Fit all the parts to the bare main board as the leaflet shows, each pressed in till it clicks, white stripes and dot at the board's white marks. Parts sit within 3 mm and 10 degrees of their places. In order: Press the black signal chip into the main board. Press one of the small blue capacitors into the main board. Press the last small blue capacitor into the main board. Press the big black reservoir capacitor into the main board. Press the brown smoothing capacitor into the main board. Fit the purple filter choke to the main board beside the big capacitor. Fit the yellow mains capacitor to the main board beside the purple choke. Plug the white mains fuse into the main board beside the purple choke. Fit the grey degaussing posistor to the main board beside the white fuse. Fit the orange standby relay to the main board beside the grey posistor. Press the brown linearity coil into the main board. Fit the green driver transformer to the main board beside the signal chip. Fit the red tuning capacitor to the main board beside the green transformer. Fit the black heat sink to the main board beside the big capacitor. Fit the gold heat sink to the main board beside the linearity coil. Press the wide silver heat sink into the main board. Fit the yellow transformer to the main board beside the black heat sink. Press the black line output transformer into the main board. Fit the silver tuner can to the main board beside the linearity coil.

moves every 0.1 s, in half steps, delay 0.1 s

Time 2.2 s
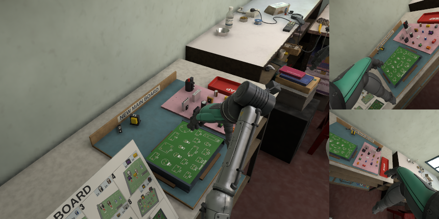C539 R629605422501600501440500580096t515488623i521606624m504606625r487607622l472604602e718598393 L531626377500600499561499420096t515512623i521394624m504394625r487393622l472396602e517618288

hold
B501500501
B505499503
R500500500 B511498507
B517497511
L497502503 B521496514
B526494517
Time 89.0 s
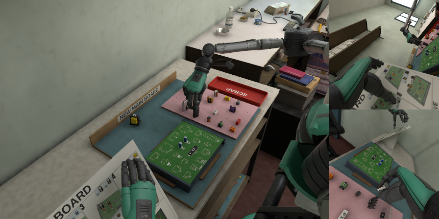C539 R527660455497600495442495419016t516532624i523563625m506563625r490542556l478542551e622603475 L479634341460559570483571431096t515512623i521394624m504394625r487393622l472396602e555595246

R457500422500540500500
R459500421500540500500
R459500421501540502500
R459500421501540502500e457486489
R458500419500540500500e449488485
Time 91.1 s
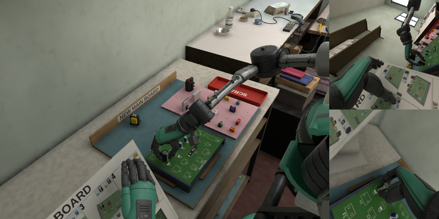C539 R496669399495600499401495511016t516532624i523563625m506563625r490542556l478542551e587610452 L479634341460559570483571431096t515512623i521394624m504394625r487393622l472396602e555595246

R500504500
R500506500
R500506500501498502500
R500506500
R500504500
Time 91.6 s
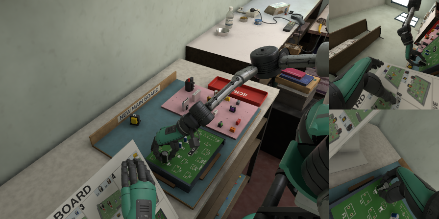C539 R496670399495600501401494510016t516532624i523563625m506563625r490542556l478542551e587610451 L479634341460559570483571431096t515512623i521394624m504394625r487393622l472396602e555595246

R500504500
R500506500
Rt501525490r500501500
hold
hold
hold
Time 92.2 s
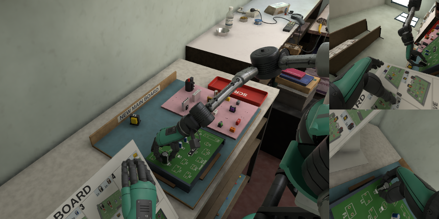C539 R496671398494600501401494510016t515532624i523563625m506563625r490543556l478542551e587611451 L479634341460559570483571431096t515512623i521394624m504394625r487393622l472396602e555595246

hold
R500508503t501528488i498485495m500486494
R500514503
R501518502t502529488
R500522500
R500524500
R498522501
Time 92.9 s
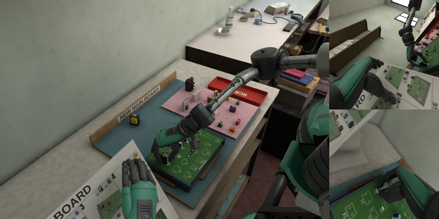C539 R496672399494600501401494510016t515532624i524563625m507563625r490543556l478542551e587612451 L480634341460559570483571431096t515512623i521394624m504394625r487393622l472396602e555595246

R501522502
Rt503529487
hold
hold
R501514502
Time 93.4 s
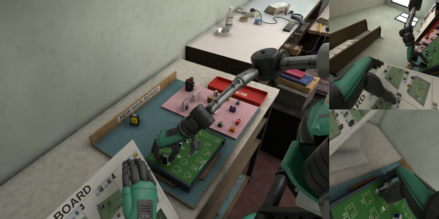C539 R496673399493600501401493510016t515532623i524562625m507563625r490543556l478542551e587612451 L480634341460559570483571431096t515512623i521394624m504394625r487393622l472396602e555595246

R501506502
R500500500
R500496500
hold
hold
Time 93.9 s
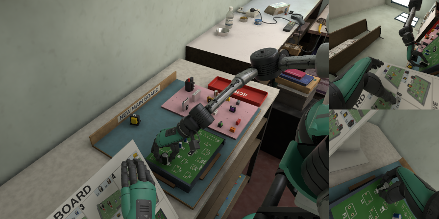C539 R496672399494600501401494510016t516532623i524563625m507563625r490543556l478542551e587612451 L479634341460559570483571431096t515512623i521394624m504394625r487393622l472396602e555595246

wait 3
R500500500t501515495i499492498m499493497
R500502500t500501500i500499500m500499500
Rt500499500i500501500m500501500
Rt500499500i500502500m501502500
Rt500499500i500502500m500502500
Rt500498500i500503500m500503500
Rt500492500i500507500m500508500r500498503l500499503
R500498500t499492500m500507500r500497504
R500496500r500498506l501498506
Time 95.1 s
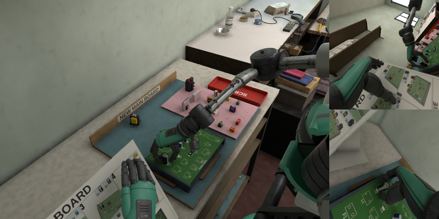C539 R496673399494600501401494510025t516527624i524567625m507568625r490542557l478541551e587612451 L479634341460559570483571431096t515512623i521394624m504394625r487393622l472396602e555595246

R500494500t500498500m500501500e496490501
R501488502l500500503
R500478500r500500502l500500502
R501466502500502500500r500500502l500500502
R504456505500506500500
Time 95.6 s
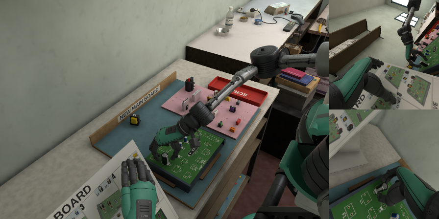C539 R496669399494600501401494510036t515521624i524572625m507572625r490540563l478540558e587610452 L479634341460559570483571431096t515512623i521394624m504394625r487393622l472396602e555595246

R515460527500518500500r500500502
R527468550500530500500
R537482564499536498500e528490531
R541490569499540498500
R541494572502540499500
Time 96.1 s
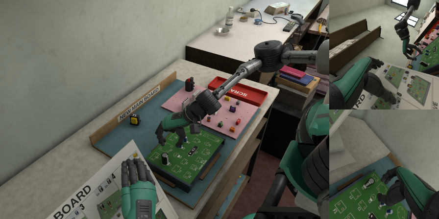C539 R502661409494600502405494531036t515521624i524572625m507572625r490540566l478539559e591607457 L479634341460559570483571431096t515512623i521394624m504394625r487393622l472396602e555595246

R542498571502540499500
R539500570502540499500
R539502570499540498500e531498522
R541502572499540498500e531496522
R542500571502540499500e531498519
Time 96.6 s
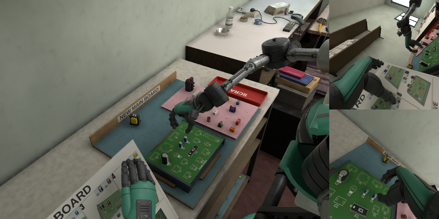C539 R513661427495600503422494563036t515521624i524572625m507572625r490540566l478539559e599608464 L479634341460559570483571431096t515512623i521394624m504394625r487393622l472396602e555595246

R542502571502540499500e530502517
R541500569500540500500e530500517
R539502570499540498500e529502516
R539500570502540499500e529500513
R539500570502540499500e528498511
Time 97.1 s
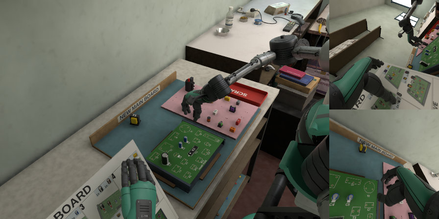C539 R524661445497600504449495586036t515521624i524572625m507572625r490540566l478539559e608608469 L479634341460559570483571431096t515512623i521394624m504394625r487393622l472396602e555595246

R539500570502538499500e528498511
R541502569502538499500e528500511
R541502569500540500500e527500510
R541500572500540500500e527498510
R541500572499540498500e524496509
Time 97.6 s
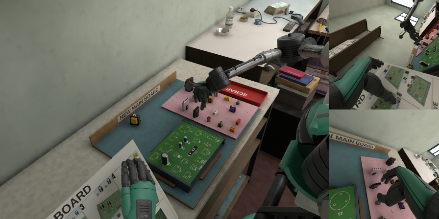C539 R534661463498600506483494598036t515521624i524572625m507572625r490540566l478539559e616607472 L479634341460559570483571431096t515512623i521394624m504394625r487393622l472396602e555595246

R541500569500540497500
R541500569502540499500
R539500570502538499500
R539502570500538500500
R541504569500540500500
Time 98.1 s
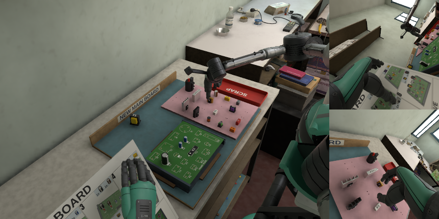C539 R545661481501600506517494598036t515521624i524572625m507572625r490540566l478539559e622607473 L479634341460559570483571431096t515512623i521394624m504394625r487393622l472396602e555595246

R541508569502540499500e512496503
R538514569502538499500e507496502
R536520565502538499500
R530528550500532500500
R521532535500526500500
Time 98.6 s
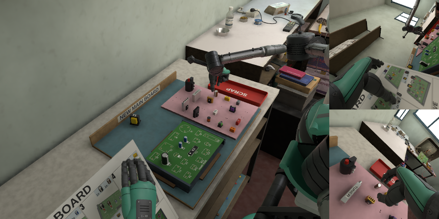C539 R554664497503600506547494588036t515521624i524572625m507572625r490540566l478539559e625607474 L479634341460559570483571431096t515512623i521394624m504394625r487393622l472396602e555595246

R511530519500518500500
R505524506502510499500
R500514500502504499500
hold
hold
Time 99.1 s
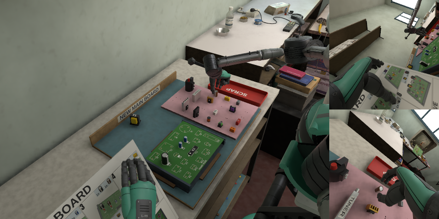C539 R557671502504600505560493580036t515521624i524572625m507572625r490540566l478539559e623610473 L479634341460559570483571431096t515512623i521394624m504394625r487393622l472396602e555595246

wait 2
R502508499t500504501i500496500m500496500
R502518496t500509499i499495499m499495499
R502528496t500501500i500498500m500498500
R502528499t500505499i499497499m500498499
R500522500t501514496i499492498m500493498r500500498l501500498
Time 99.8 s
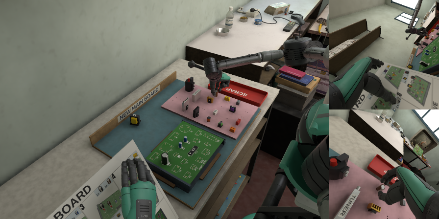C539 R557675502504600506560493580027t515526624i524568625m506569625r490540566l478539559e623611472 L479634341460559570483571431096t515512623i521394624m504394625r487393622l472396602e555595246

R500514500t500503500i500499500m500499500r501500500l501500500
Rt501509498i500496499m500495499r500500498l501500499
R500502500t499490503i501505502m500504502r500500502l500500501
hold
R500500500t499490502
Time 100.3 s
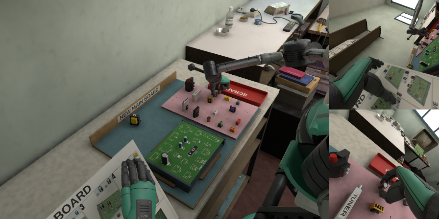C539 R557677502504600506560493580019t515531623i524566625m506565625r490540565l479539559e623613472 L479634341460559570483571431096t515512623i521394624m504394625r487393622l472396602e555595246

Rt500502500i500497500m500498500
Rt500507500i500494500m500495500
Ri500493500m500495500
Rt500505500i500495500m500495500
Rt500504499i500497499m500498499r500500499
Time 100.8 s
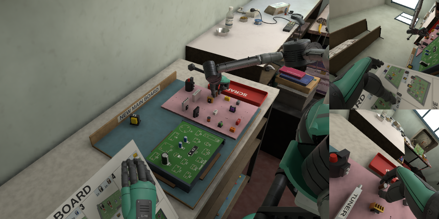C539 R557677502504600506560493580016t515532625i524562626m506563625r490540566l479539559e623613472 L479634341460559570483571431096t515512623i521394624m504394625r487393622l472396602e555595246

Rt501510497i499494498m500495498r500500498l500500499
Rt501513496i499493498m500494498r500500497l501500497
Rt501509497i499494498m500496498r500500497
Rt501509497r500500497
Rt501508498i499495499m500497499r500500497l500500498
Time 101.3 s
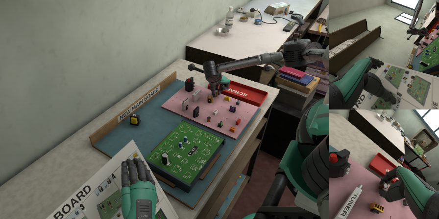C539 R557677502504600506560493580010t515535624i524560625m506560624r490540563l479540557e623613472 L479634341460559570483571431096t515512623i521394624m504394625r487393622l472396602e555595246

Rt501507498i499496499r500500497l500500498
R500498500t501510497i499495498m499496499r500500497l500500498
R500490500t502515495i498492497m499493497r500500497l500501498
R500480500500498500500l500501498
R499464496500492500500t502516494i498491497m500493497r500501498l500501498
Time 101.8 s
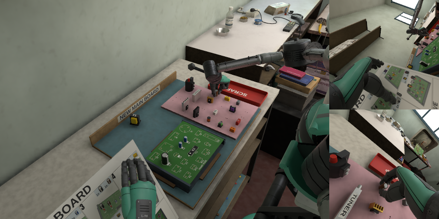C539 R557676502504600506559493580010t515535624i524560625m506560624r490540559l479540553e623612472 L479634341460559570483571431096t515512623i521394624m504394625r487393622l472396602e555595246

R496452491500484500500r500501498l500501498e514476512
R489444476500478500500t502515495i499491497e514472512
R478444457500472500500
R467452435500466500500r499501499
R458464419500464500500t502517494i498490497m500492497
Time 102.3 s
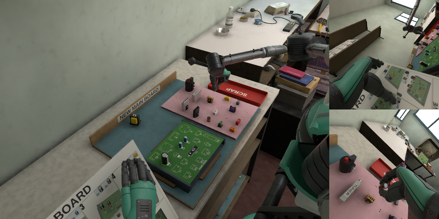C539 R555665497503600506547493588009t515535624i524560625m506560624r490541557l478541551e626607474 L479634341460559570483571431096t515512623i521394624m504394625r487393622l472396602e555595246

R452478408500462500500t502519492i498489496m500491496r500502499
R450488405500460500500t502515495i498492497m500493497e465500493
R450496402500460500500e460502490
R450498402500460500500e458504486
R450500402500460500500e455506483
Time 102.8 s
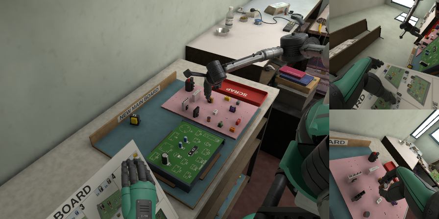C539 R542660471501600508510492599010t515535624i524559625m507560624r490543556l478541551e619607473 L479634341460559570483571431096t515512623i521394624m504394625r487393622l472396602e555595246

R450500402500460500500
R450500402500460500500
R450500402500460500500
R450500402500460500500e450500472
R452498404498460501500e453498473
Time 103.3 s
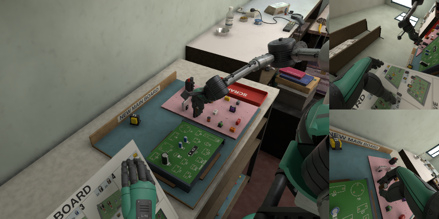C539 R530660449499600508478492597010t515535624i524559625m507560624r490543556l478541551e606609467 L479634341460559570483571431096t515512623i521394624m504394625r487393622l472396602e555595246

R450498405498460501500t502516494i499491497m499493497e452498468
R450502405500460500500t502519493i498490497m499492496e449502465
R450502405500460500500t502521492i498489496m499491496e450500462
R453506406498462501500t502522492m499490496e454502462
R457510415500464503500i498488496e463502463
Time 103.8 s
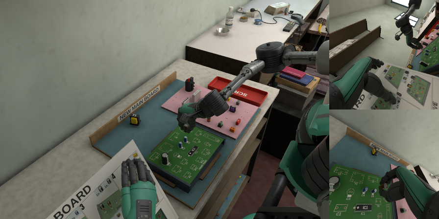C539 R515660422497600507442492581009t515536624i524559625m506559624r490543556l478541551e593609458 L479634341460559570483571431096t515512623i521394624m504394625r487393622l472396602e555595246

R464516427500468503500t503521492e469504465
R473522443498474501500
R480528460498480501500
R490528480500488500500
R496524495500494500500
